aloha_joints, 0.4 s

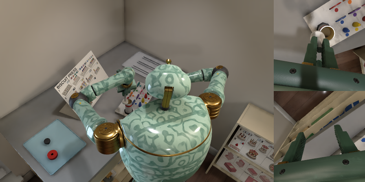R joints 83 53 -104 121 97 -88 94, 366 -226 104, 1 0 -100, -6 100 0, 58. L joints 80 19 -78 107 107 -123 -57, 443 33 229, 25 -1 -97, -4 -100 -1, 11. Torso joints 419. Base. Camera -416 314 1215, 63 -26 -73, -37 -93 2
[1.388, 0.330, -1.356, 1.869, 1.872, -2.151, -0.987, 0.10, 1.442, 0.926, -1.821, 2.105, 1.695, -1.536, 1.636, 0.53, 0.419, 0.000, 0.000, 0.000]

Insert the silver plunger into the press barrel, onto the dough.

[1.373, 0.252, -1.352, 1.806, 1.844, -2.144, -1.016, 0.00, 1.440, 0.926, -1.821, 2.104, 1.693, -1.533, 1.635, 0.53, 0.420, 0.000, 0.000, 0.000]
